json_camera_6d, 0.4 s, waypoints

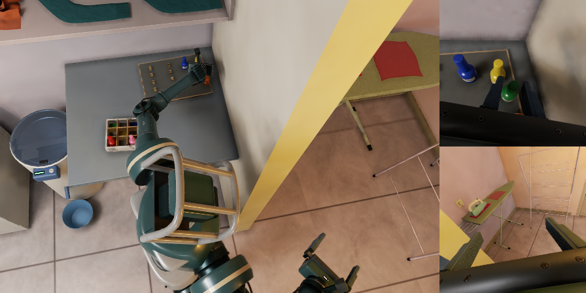R 325 295 934, 63 -46 62, 70 68 -21, 110. L -87 -401 1671, 4 -39 92, 99 12 1, 32. Base. Camera 1433, 6 -42 -91
{"right": {"position": [0.325, 0.295, 0.934], "rotation": [0.329, -0.570, -0.753, 0.702, 0.681, -0.208], "gripper": 0.110}, "left": {"position": [-0.087, -0.401, 1.671], "rotation": [0.118, -0.912, -0.392, 0.992, 0.123, 0.014], "gripper": 0.032}, "base": [0.000, 0.000, 0.000]}

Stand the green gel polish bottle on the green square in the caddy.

{"right": {"position": [0.325, 0.295, 0.934], "rotation": [0.329, -0.570, -0.753, 0.702, 0.681, -0.208], "gripper": 0.110}, "left": {"position": [-0.087, -0.401, 1.670], "rotation": [0.118, -0.912, -0.392, 0.992, 0.122, 0.014], "gripper": 0.012}, "base": [0.000, 0.000, 0.000]}
